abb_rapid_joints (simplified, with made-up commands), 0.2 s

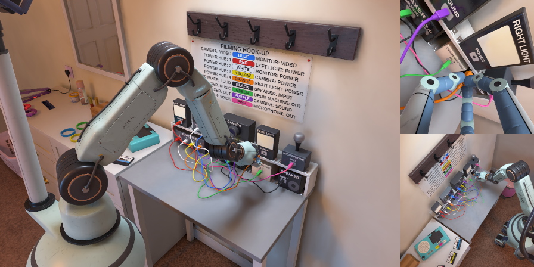R joints 24 38 118 -31 -38 74, 596 -182 164, 82 -3 -57, 25 -88 41, 3, tips 0 -13 146, 2 1 142, -12 7 146. Torso joints 319. Base. Camera -289 -666 863, 65 56 -51, 64 -77 -4
MoveAbsJ [23.6,38.2,117.6,-31.3,-37.6,74.5], v10, fine, tool0;
g_MoveTo 2.9;
Set_thumb [0.0,-12.5,145.8];
Set_index [2.2,1.1,141.5];
Set_middle [-11.6,6.7,146.3];
Set_torso [318.5];
Set_base [0.0,0.0,0.0];

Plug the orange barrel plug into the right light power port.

MoveAbsJ [23.0,41.1,113.2,-34.4,-36.9,76.5], v150, fine, tool0;
g_MoveTo 0.0;
Set_thumb [0.0,-3.2,141.3];
Set_index [1.4,0.8,141.0];
Set_middle [-2.7,-3.3,140.2];
Set_base [-0.1,0.0,0.0];
